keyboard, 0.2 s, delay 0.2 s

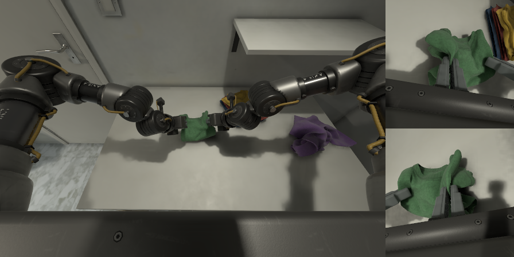R 77 494 394, -43 75 50, 90 31 31, 6. L -41 495 382, 42 72 56, 91 -38 -19, 5. Base. Head 0 54. Camera 573, 0 81 58, 100 0 0

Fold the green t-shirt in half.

R> d2 f12 s13 k1 x1 L> d2 f12 s14 k1 q1 x3
